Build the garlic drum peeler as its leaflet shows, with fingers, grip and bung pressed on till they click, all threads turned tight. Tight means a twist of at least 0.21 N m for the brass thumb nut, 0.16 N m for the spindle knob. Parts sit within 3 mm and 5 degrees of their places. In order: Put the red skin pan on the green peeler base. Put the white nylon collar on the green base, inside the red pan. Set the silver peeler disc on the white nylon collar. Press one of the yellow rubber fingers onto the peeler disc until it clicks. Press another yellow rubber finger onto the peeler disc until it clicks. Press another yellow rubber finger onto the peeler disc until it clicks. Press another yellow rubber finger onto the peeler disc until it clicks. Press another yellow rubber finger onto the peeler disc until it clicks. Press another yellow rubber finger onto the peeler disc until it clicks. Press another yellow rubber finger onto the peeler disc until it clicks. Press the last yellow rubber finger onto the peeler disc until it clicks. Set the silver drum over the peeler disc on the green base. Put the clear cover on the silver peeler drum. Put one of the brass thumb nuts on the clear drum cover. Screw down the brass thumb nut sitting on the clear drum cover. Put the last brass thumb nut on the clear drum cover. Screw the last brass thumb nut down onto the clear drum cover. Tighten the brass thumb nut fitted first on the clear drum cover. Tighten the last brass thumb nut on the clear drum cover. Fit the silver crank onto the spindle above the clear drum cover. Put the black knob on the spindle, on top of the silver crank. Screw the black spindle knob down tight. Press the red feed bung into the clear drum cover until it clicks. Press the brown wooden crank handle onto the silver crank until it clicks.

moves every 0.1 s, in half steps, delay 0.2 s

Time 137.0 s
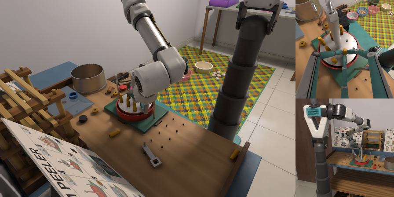C537 R494618398488576564593531480012t500486699i512507699m491504698e490519431

Rt500497499i502501499m497502500
Rt500497500i503501500
Rm496503501
R501500501t500499501i502501501m496503501
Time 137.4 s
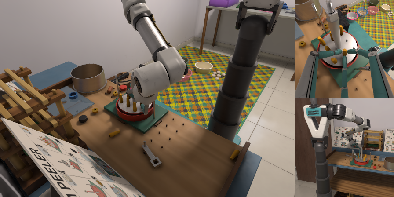C537 R495618398489576564593531480018t500483698i514508698m488506698e490519430

R501498501497498500500t500499501
R500488506486494494500
R499474511473484484500m499501500
R497458521456476475500
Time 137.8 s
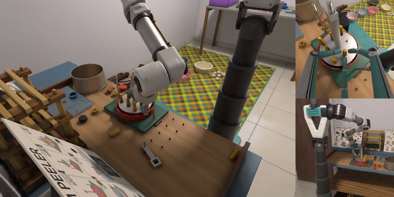C537 R494618398489576564593531480024t500481700i516509699m484509699e490519431

R497450527444466470500
R497452527435462470500
R500466524432458472500
R500480518436460477500
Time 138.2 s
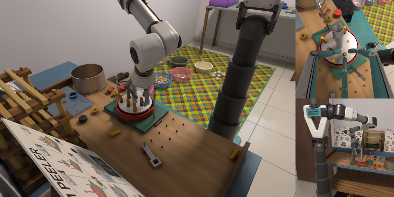C537 R494613399492591542598514488025t500481700i516509699m483510699e482513448

R504490513446466484500
R503494506461476489500
hold
R503500500490494498500
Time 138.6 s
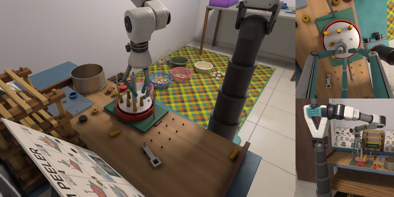C537 R494610400499600507600501508025t500481700i516509699m483510699e478506476

hold
hold
hold
hold
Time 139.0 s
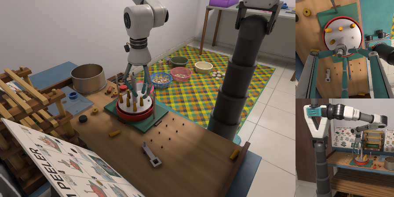C537 R494610400500600500599500512025t500481700i516509699m483510699e478505483

hold
R503500500t500506500i496498500m504498500
hold
Rt500506500i496498500m504498500
Rt500506500i496498500m504498500
Rt500506500i496498500m504498500
